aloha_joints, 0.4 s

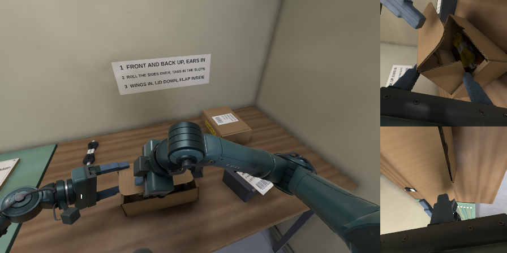R joints 53 22 -59 127 -131 88 -8, 381 38 182, 33 51 -80, -93 6 -35, 0. L joints 42 61 -66 112 -54 22 20, 448 98 127, 34 -89 -32, -9 30 -95, 85. Torso joints 394. Base. Camera 112 -23 537, 78 -20 -60, -25 -97 0
[0.735, 1.058, -1.154, 1.947, -0.941, 0.381, 0.347, 0.77, 0.927, 0.383, -1.032, 2.209, -2.279, 1.534, -0.137, 0.00, 0.394, 0.000, 0.000, 0.000]

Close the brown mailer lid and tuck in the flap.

[0.737, 1.055, -1.175, 1.926, -0.951, 0.394, 0.358, 0.80, 0.932, 0.241, -1.094, 2.071, -2.338, 1.569, -0.014, 0.00, 0.393, 0.000, 0.000, 0.000]
